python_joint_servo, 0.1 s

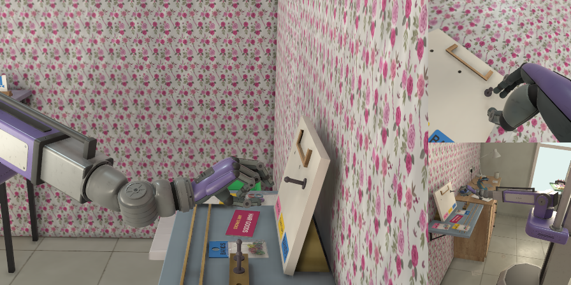R joints 21 76 91 115 -49 -119, 775 -91 158, 82 33 -47, 43 21 88, 28, tips 15 26 122, 23 69 123, 7 69 123, -9 32 78, -18 32 70. Torso joints 591. Base. Camera 905 -1092 552, -20 94 -28, 98 21 0
arm.servo_j([0.359, 1.332, 0.091, 2.003, -0.853, -2.069])
arm.gripper.move(0.028)
arm.move_thumb(0.015, 0.026, 0.122)
arm.move_index(0.023, 0.069, 0.123)
arm.move_middle(0.007, 0.069, 0.123)
arm.move_ring(-0.009, 0.032, 0.078)
arm.move_little(-0.018, 0.032, 0.070)
torso.move(0.591)
base.move(0.000, 0.000, 0.000)

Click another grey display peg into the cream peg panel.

arm.servo_j([0.393, 1.377, 0.096, 1.737, -0.873, -1.831])
arm.move_index(0.023, 0.070, 0.123)
arm.move_ring(-0.009, 0.031, 0.077)
